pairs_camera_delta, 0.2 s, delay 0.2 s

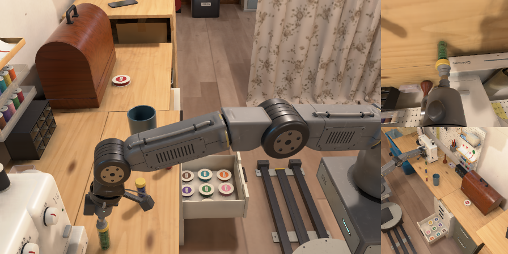R -209 229 764, -27 81 53, 20 58 -79, 0. Base. Camera 1470, -1 -80 -60

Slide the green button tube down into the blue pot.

position x=-1 y=-33 z=-24 rotation rx=+0.0 ry=-0.5 rz=+0.7
